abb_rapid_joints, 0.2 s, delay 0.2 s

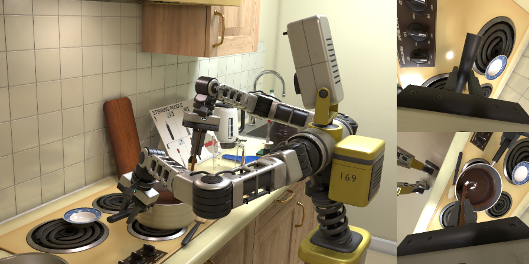R joints 99 -7 -72 72 -86 98 -54, 403 140 242, 3 19 -98, 70 69 16, 9. L joints 67 80 -68 109 -108 71 122, 465 402 93, 41 4 -91, 91 2 42, 23. Torso joints 465. Base. Camera -375 1341 673, 52 -81 -25, -83 -55 4
T_ROB_R: MoveAbsJ [99.4,-7.2,-72.0,72.3,-86.1,97.7,-53.6], vmax, fine, tool0;
T_ROB_R: g_MoveTo 8.7;
T_ROB_L: MoveAbsJ [66.9,80.3,-67.6,109.2,-107.9,70.6,122.0], vmax, fine, tool0;
T_ROB_L: g_MoveTo 22.9;
Set_torso [465.5];
Set_base [0.0,0.0,0.0];

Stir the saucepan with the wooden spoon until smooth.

T_ROB_R: MoveAbsJ [100.3,-7.5,-74.5,67.8,-90.9,95.0,-58.7], vmax, fine, tool0;
T_ROB_R: g_MoveTo 0.0;
T_ROB_L: MoveAbsJ [66.9,80.2,-67.7,109.2,-108.0,70.6,122.4], vmax, fine, tool0;
T_ROB_L: g_MoveTo 17.3;
Set_base [-0.1,0.0,0.0];
